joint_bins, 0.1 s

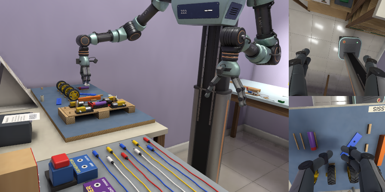R joints 2 49 74 52 -81 -92, 408 -561 94, 1 3 -100, 18 98 3, 19, tips 0 -19 146, 12 18 147, -12 17 147. L joints -28 8 137 8 -109 96, 257 253 147, 0 0 -100, 0 -100 0, 126, tips 0 75 145, 12 -74 147, -12 -74 147. Torso joints 934. Base. Camera 1082 641 379, -68 -69 -27, -72 69 4

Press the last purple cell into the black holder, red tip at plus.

129 132 116 132 133 117 38 128 128 128 128 128 128 128 128 128 128 128 128 128 128 128 255 128 128 128 128 128 128 128 128 128 128 128 128 128
